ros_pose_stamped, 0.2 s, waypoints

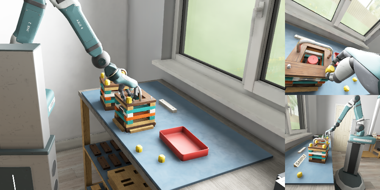R 172 -427 176, 21 -3 -98, -6 -100 2, 12, tips 14 27 124, 16 64 124, 7 43 72. Base. Camera -1079 -396 714, 92 -7 -38, -6 -100 3
pose: {position: {x: 0.1723, y: -0.4266, z: 0.1757}, orientation: {x: 0.994, y: -0.030, z: 0.103, w: 0.012}}
gripper: {position: 0.0118}
thumb: {thumb_x: 0.0137, thumb_y: 0.0268, thumb_z: 0.1238}
index: {index_x: 0.0158, index_y: 0.0641, index_z: 0.1244}
middle: {middle_x: 0.0066, middle_y: 0.0431, middle_z: 0.0719}
base: {forward: 0.0000, left: 0.0000, turn_left: 0.000}

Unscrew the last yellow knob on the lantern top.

pose: {position: {x: 0.1708, y: -0.4267, z: 0.1758}, orientation: {x: 0.989, y: -0.065, z: 0.128, w: 0.015}}
gripper: {position: 0.0000}
thumb: {thumb_x: 0.0197, thumb_y: 0.0648, thumb_z: 0.1078}
index: {index_x: 0.0218, index_y: 0.0311, index_z: 0.1084}
middle: {middle_x: 0.0066, middle_y: 0.0431, middle_z: 0.0689}
base: {forward: 0.0001, left: 0.0000, turn_left: 0.000}
